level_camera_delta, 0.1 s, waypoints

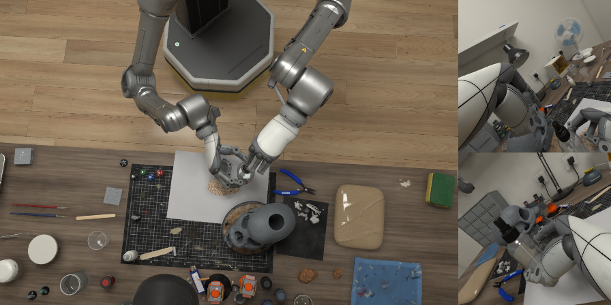R 47 1034 139, 88 34 -34, -36 -1 -93, 41, tips 14 22 134, 26 78 135, 7 80 135, -11 44 66. L 53 875 138, -31 86 -41, 52 52 68, 0, tips 23 -48 87, 19 -52 135, 6 -47 80, -11 -43 72. Camera 1111, 0 98 19, 100 0 0

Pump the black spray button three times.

R500496500500500500486t504539486i497479494m499479493r500500498 L500499500t500500500i499500500m500500500r500500500
